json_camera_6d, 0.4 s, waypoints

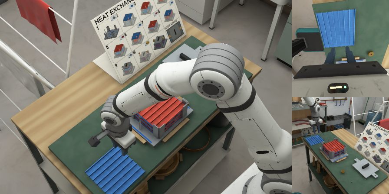R -85 170 1210, 1 59 81, -71 -57 42, 31. Base. Camera 2047, -1 -60 -80
{"arm": {"position": [-0.085, 0.170, 1.210], "rotation": [-0.705, 0.576, -0.414, -0.709, -0.566, 0.420], "gripper": 0.031}, "base": [0.000, 0.000, 0.000]}

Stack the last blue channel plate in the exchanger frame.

{"arm": {"position": [-0.105, 0.233, 1.243], "rotation": [-0.705, 0.572, -0.419, -0.710, -0.565, 0.421], "gripper": 0.031}, "base": [0.000, 0.000, 0.000]}
